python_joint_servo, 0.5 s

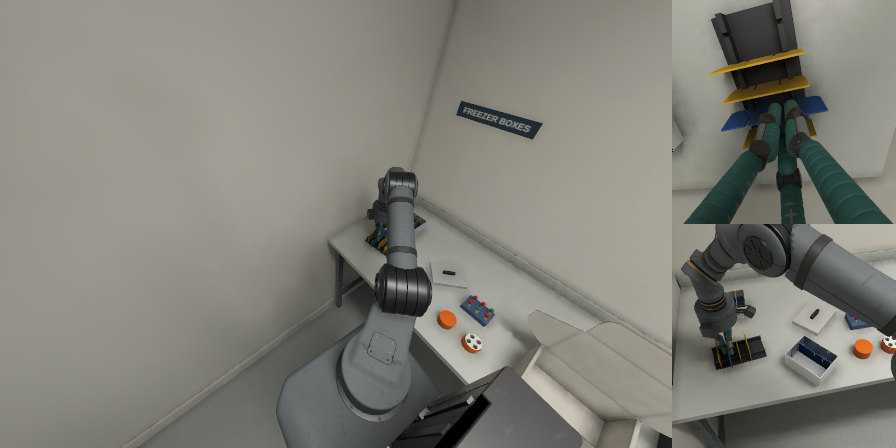R joints 60 -20 68 65 -15 55 -96, 501 -441 51, 0 0 -100, -66 75 0, 6. Torso joints 825. Base. Camera 8 124 862, 59 -38 -71, -54 -84 0
arm.servo_j([1.040, -0.340, 1.183, 1.134, -0.258, 0.964, -1.670])
arm.gripper.move(0.006)
torso.move(0.825)
base.move(0.000, 0.000, 0.000)

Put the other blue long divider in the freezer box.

arm.servo_j([1.060, -0.359, 1.044, 1.227, -0.274, 1.016, -1.695])
arm.gripper.move(0.000)
